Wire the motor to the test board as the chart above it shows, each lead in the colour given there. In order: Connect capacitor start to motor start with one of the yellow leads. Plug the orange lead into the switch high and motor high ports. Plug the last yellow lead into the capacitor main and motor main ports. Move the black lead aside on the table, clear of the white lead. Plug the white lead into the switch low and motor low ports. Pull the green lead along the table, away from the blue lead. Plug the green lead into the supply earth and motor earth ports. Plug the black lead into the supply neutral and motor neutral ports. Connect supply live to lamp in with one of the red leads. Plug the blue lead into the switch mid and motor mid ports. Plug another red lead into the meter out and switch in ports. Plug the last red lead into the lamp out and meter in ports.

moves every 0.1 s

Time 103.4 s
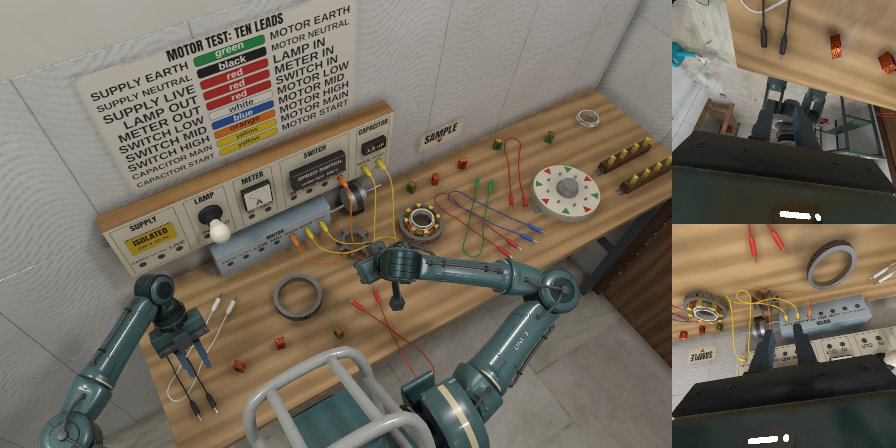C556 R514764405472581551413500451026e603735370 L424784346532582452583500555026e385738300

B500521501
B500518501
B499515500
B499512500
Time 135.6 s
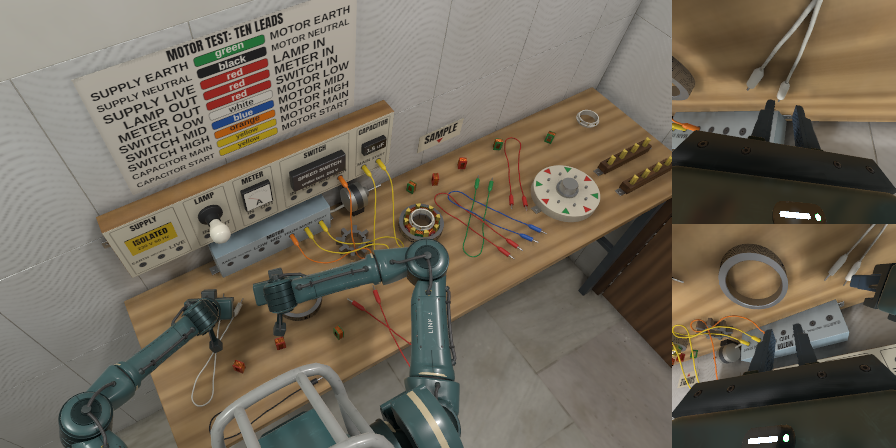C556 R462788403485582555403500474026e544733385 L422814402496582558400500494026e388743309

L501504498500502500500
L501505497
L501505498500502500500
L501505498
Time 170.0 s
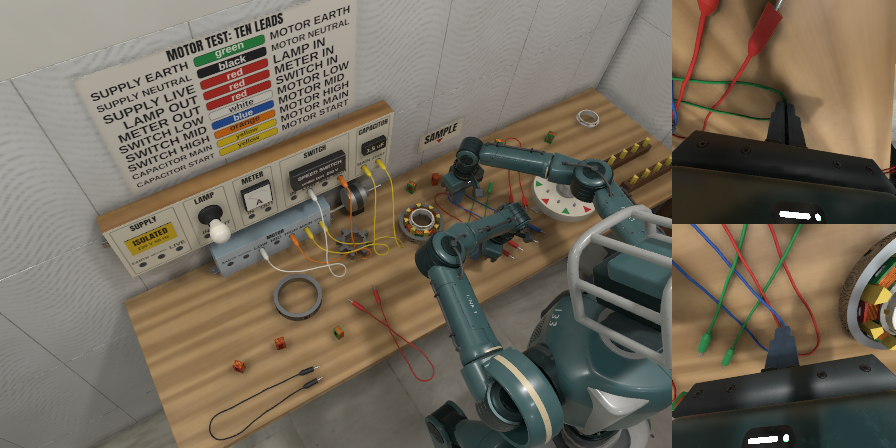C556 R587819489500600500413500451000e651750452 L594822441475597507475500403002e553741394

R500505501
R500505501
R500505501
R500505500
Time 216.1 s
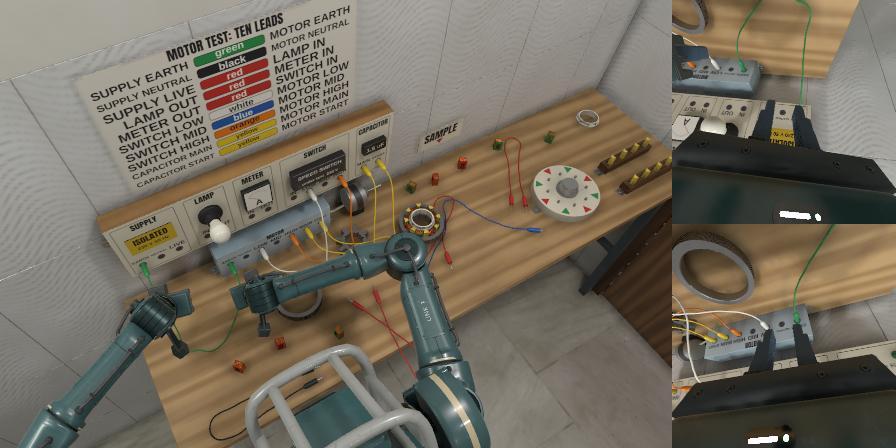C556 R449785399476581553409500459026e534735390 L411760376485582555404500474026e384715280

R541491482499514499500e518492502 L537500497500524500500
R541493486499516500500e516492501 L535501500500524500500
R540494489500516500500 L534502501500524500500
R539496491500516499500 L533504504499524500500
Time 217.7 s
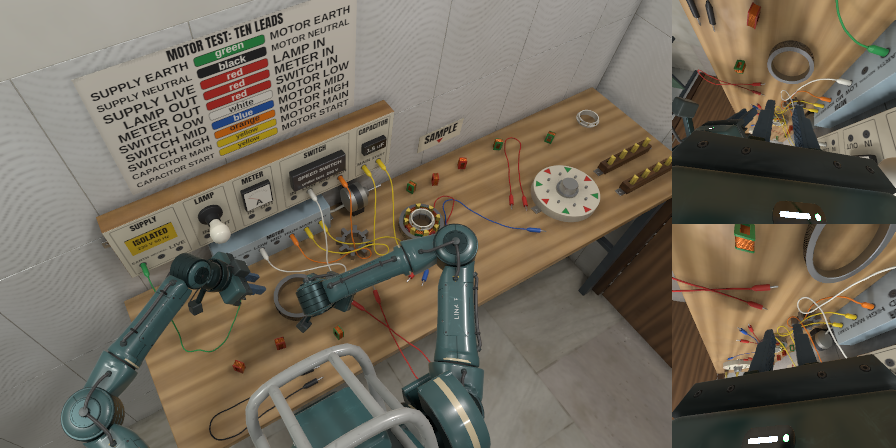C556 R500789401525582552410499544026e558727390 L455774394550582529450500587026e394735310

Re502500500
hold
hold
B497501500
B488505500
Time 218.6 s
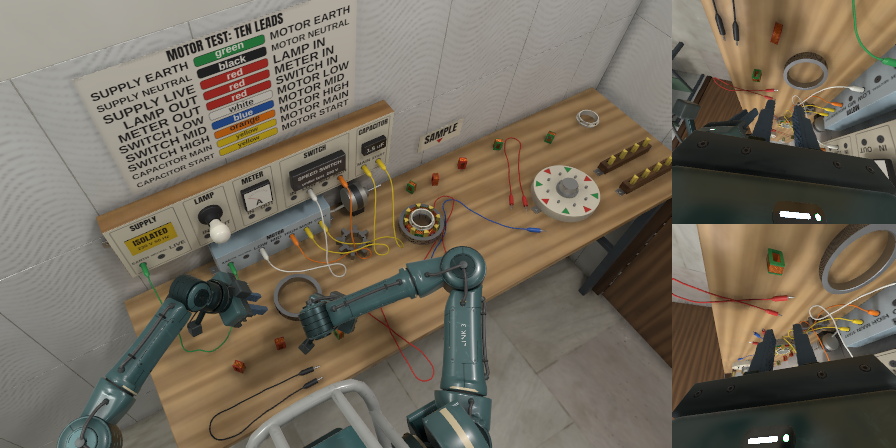C556 R502789385525582552410500544026e560727374 L457774379550582528451500587026e396735295

B444525498
B444525498
B447523498
B454520498
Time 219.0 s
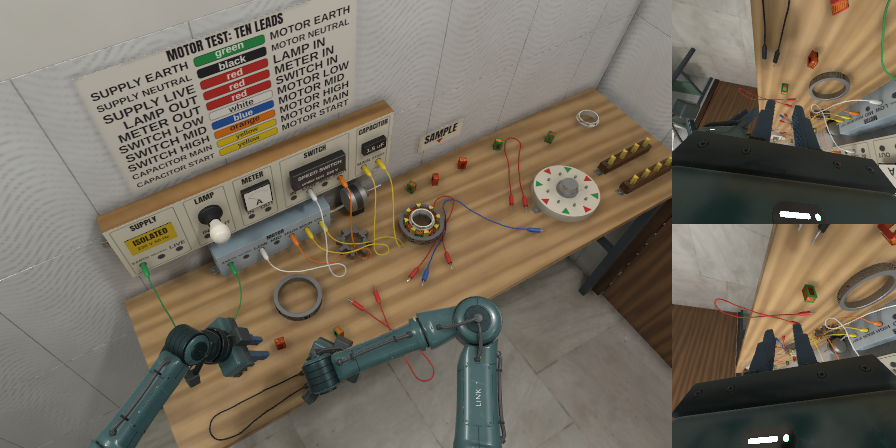C556 R506789359525582552410499545026e563727348 L460774352550582528452500588026e399735270

B464516499
B475511499
B488506499
R500501502
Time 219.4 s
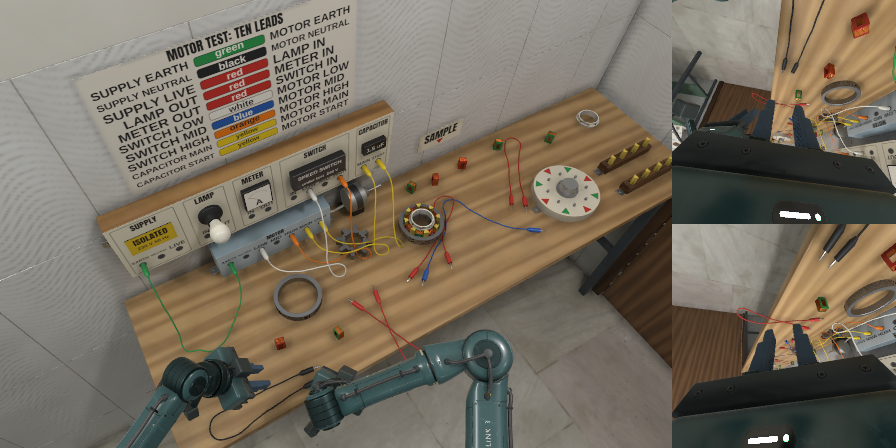C556 R507788346525581552411499545026e565727334 L461774340550582528452499588026e400735257

hold
hold
hold
hold
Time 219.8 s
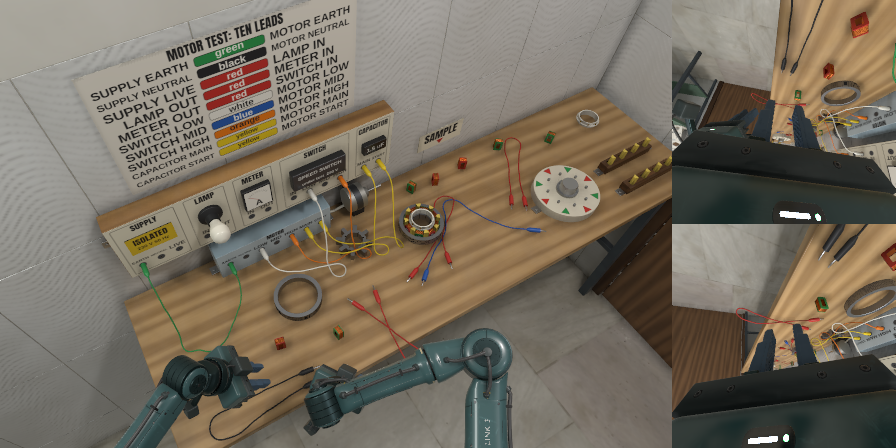C556 R507789347525582552411499545026e564727335 L461774340550582528452500588026e400735258

hold
L504510500500498500500
L510522501500496500500
R499500499 L515536502500494500500
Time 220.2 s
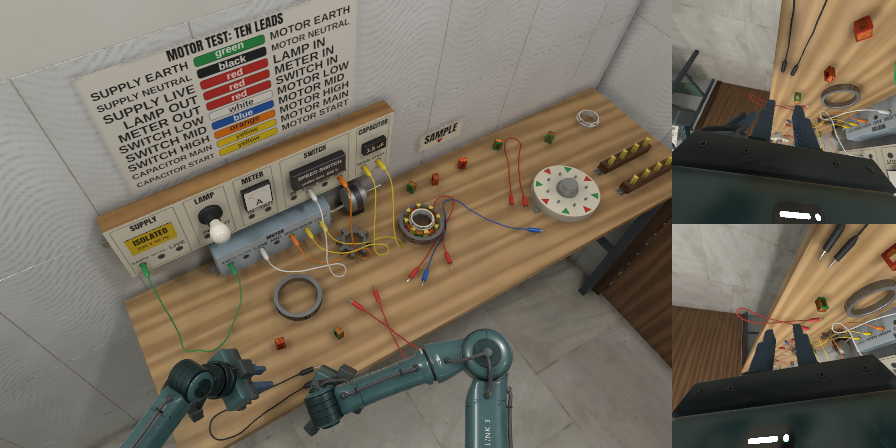C556 R507789347525582552411499545026e564727335 L463779341549582529450500586026e400737258

L519544502500492500500e504512506
R499500499 L522548504500492500500e508512509
R499500499 L523547508500494500500e513515513
R498500499 L524546512500496500500
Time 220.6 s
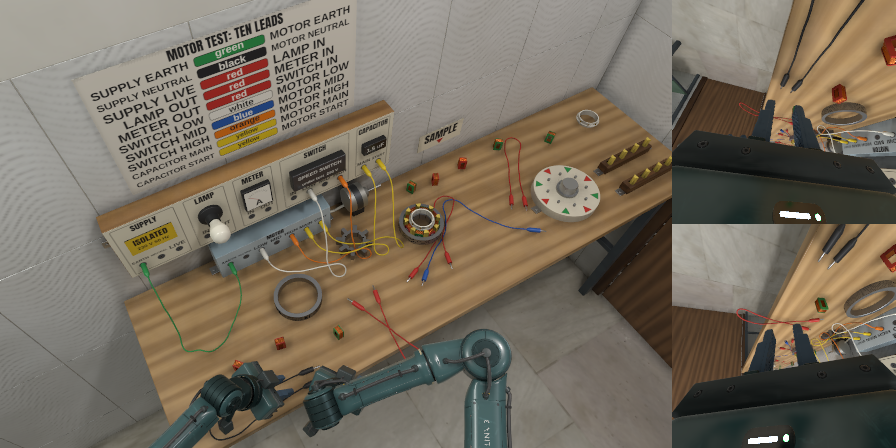C556 R506789346525582552411499545026e564728335 L472799343546582534441500581026e404743263

L522543515
R499500499 L519535514
R500500499499500500500 L514525510
L507512505
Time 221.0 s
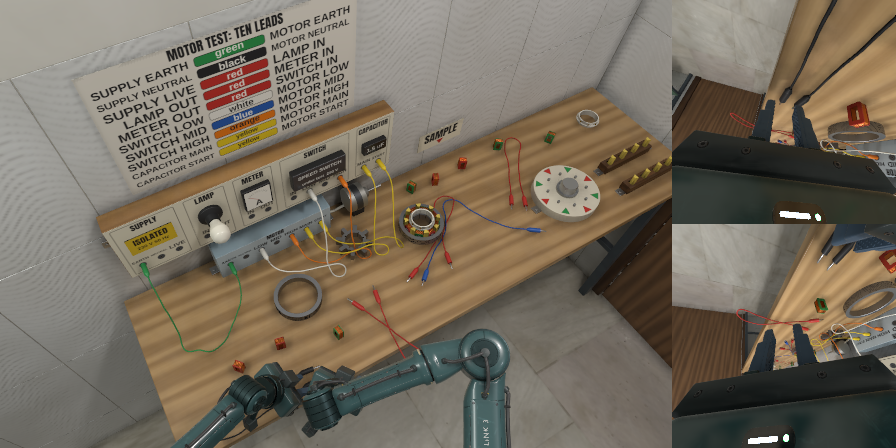C556 R506789346525582551411500545026e563728335 L480814348546582535439500580026e412752269

L501504502
hold
hold
L501500500500500500494
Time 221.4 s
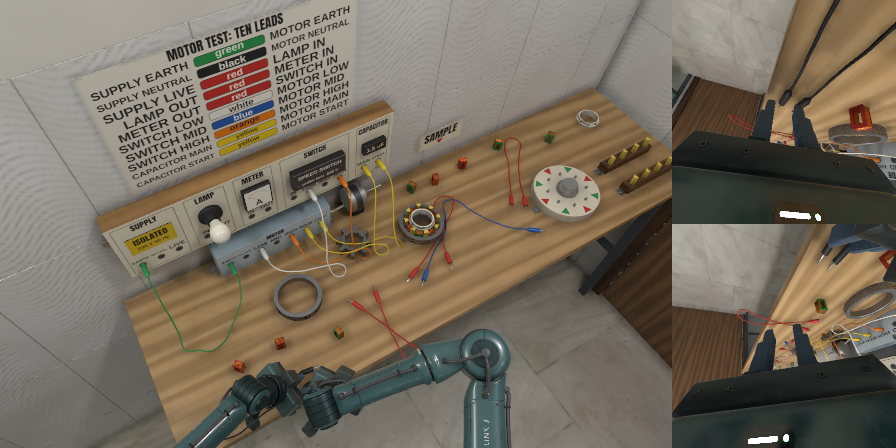C556 R506789346525582551411500545026e564728335 L481815349546582535439500580026e413753270

L501502500
L501504501500501500500
L500505501
L501505501500502500500
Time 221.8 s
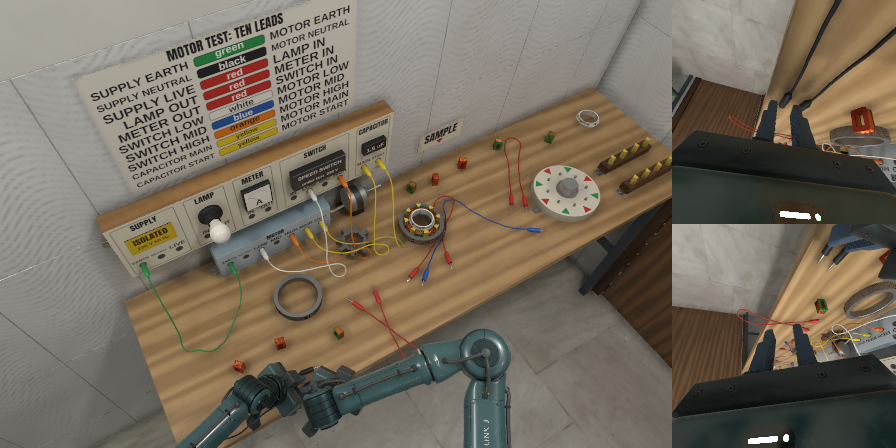C556 R506789346525582551411500545026e564728335 L481816349546582534440500580020e413754270

L501505501
L501505502
L502505502500501500500
L503505502
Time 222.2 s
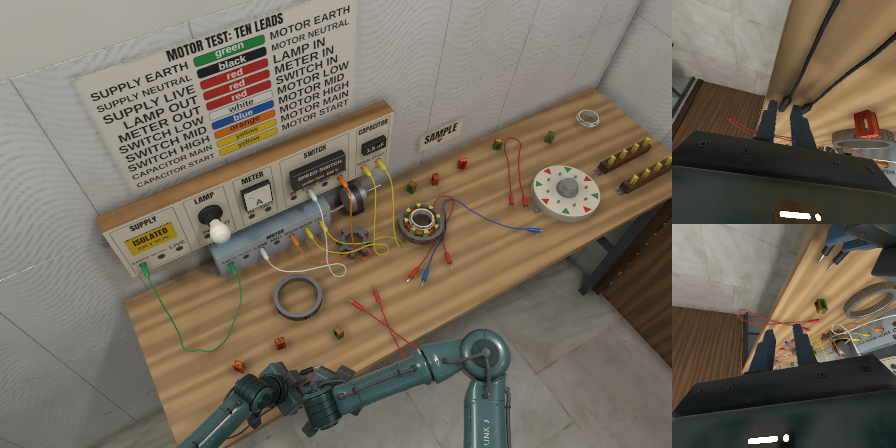C556 R506789346525582551411500545026e564728335 L482819350547582533442500581020e414756271

L503504502
L503504502
L503504502e504500502
L503504502e504500502
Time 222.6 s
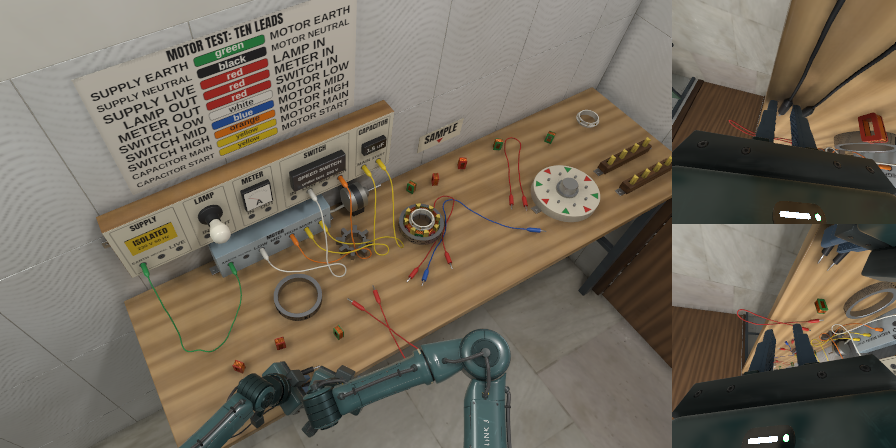C556 R506789346525582551411500545026e564728335 L483820350547582533442500582020e416757272

L503503502e504501502
L503504502e504503502
L504503503e504502501
L504504503e505503502
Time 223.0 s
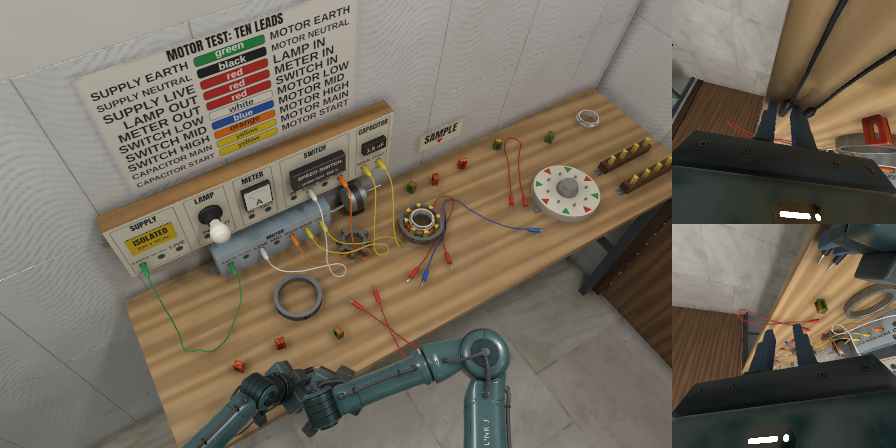C556 R506789346525582551411500545026e564727335 L484822352547582533442500581020e418758272

L504504503e504503501
L500500500
R500500501
hold
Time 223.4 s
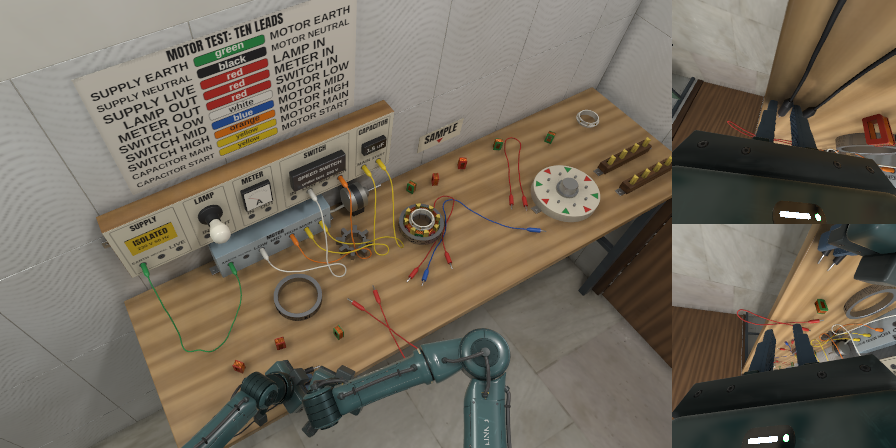C556 R506789346525582551411500545026e564727335 L485822352547582533442500582020e418758273

hold
hold
hold
L499501500500500500480
hold
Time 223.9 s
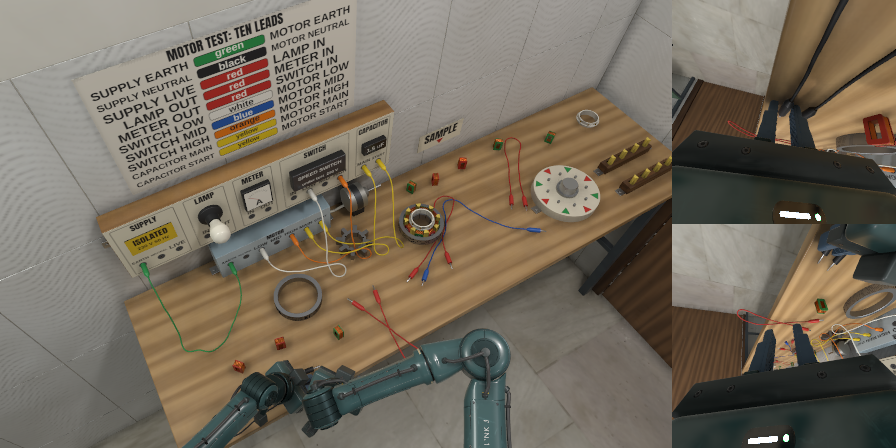C556 R506788346525582551411500545026e564727335 L485822351547582533442500582013e418758273

hold
hold
L500501501500500500500
hold
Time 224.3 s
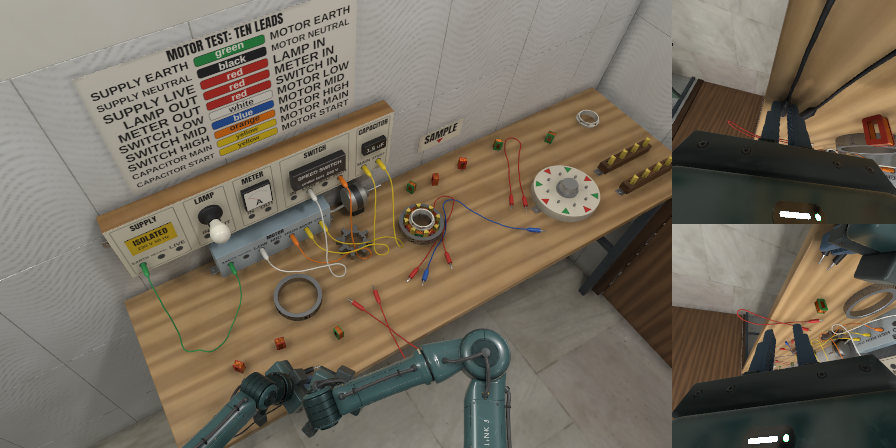C556 R506789346525582551411500545026e564727335 L484822352547582533442500582011e418758272

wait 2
L500500500
L500492500
L500480500
L495467498
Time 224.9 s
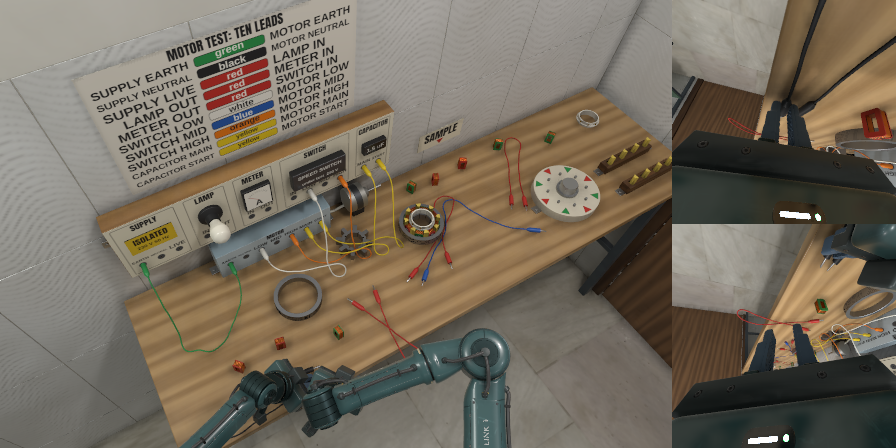C556 R506789346525582551411500545026e564727335 L484818352547582533442500581012e417756272

L488458495500501500500e486476494
L476461491500502500500e478478487
L465469487500502500500e472485482
R494499506500503500500 L458478482499503499500e468493476
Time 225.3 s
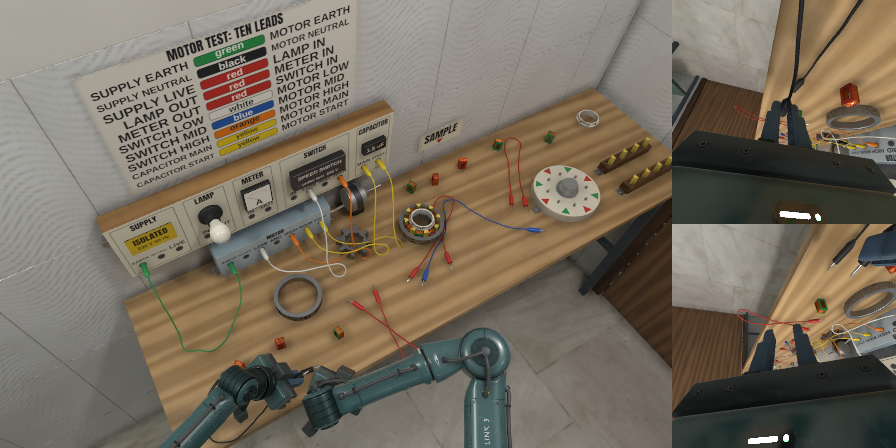C556 R506789346525582551411500545026e563727335 L475802348547582533443499582012e408747267

R487497515500506500500 L458482477499503499500e468495472
R477495526500510500500 L467488468500503500500e468494468
R469495533500513500500 L479496458500504500500e470495466
R463498531500516500500 L492502452499504500500
